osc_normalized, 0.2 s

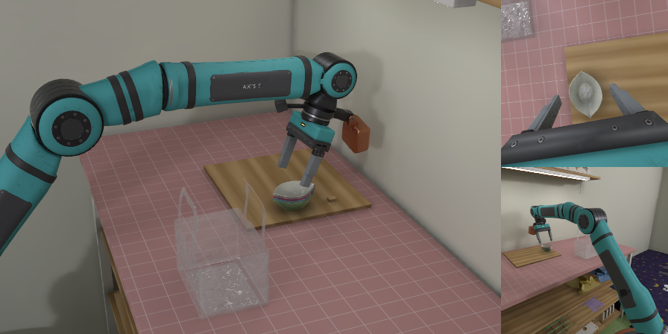R 888 -177 98, -37 5 -93, 14 99 0, 90. Camera 53 -1253 790, 50 74 -45, 83 -56 0

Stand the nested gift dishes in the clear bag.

[0.000, -0.004, -0.068, 0.000, 0.000, 0.000, -0.59]
